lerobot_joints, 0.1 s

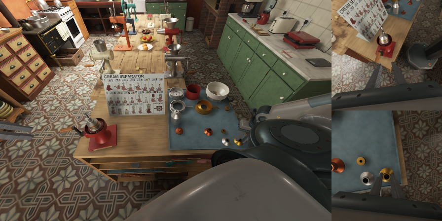R joints 68 105 -126 112 -112 36 -113, 177 -635 873, 0 0 -100, -77 -64 0, 27. L joints 100 56 -112 87 -55 61 114, 649 315 1132, 4 -50 -87, -100 -8 0, 36. Torso joints 883. Base. Head -32 50. Camera 119 -41 1603, 54 -33 -77, -53 -85 0
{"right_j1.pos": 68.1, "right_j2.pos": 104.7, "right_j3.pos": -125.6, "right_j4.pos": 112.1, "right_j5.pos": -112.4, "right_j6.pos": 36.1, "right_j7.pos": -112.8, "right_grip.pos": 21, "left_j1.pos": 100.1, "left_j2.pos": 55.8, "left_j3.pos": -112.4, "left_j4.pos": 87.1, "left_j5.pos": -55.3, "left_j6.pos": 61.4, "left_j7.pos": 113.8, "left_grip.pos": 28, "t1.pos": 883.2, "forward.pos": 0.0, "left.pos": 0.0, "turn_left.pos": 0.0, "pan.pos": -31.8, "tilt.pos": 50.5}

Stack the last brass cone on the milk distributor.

{"right_j1.pos": 68.0, "right_j2.pos": 106.3, "right_j3.pos": -123.4, "right_j4.pos": 113.7, "right_j5.pos": -111.6, "right_j6.pos": 38.3, "right_j7.pos": -113.8, "right_grip.pos": 0, "left_j1.pos": 100.1, "left_j2.pos": 55.9, "left_j3.pos": -112.4, "left_j4.pos": 87.2, "left_j5.pos": -55.3, "left_j6.pos": 61.4, "left_j7.pos": 113.8, "left_grip.pos": 28, "t1.pos": 883.3, "forward.pos": 0.0, "left.pos": 0.0, "turn_left.pos": 0.0, "pan.pos": -31.7, "tilt.pos": 50.4}
